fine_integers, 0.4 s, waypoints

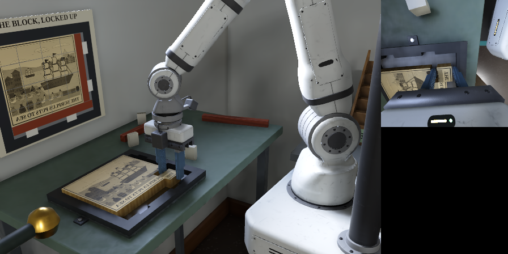R 347 225 34, 0 0 -100, -100 -9 0, 42. Base. Camera -201 803 461, 60 -71 -37, -78 -63 -4
34729,22500,3414,23159,-21179,-26,4180,0,0,0

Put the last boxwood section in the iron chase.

34701,22922,3701,23865,-21823,1421,5046,24,0,0
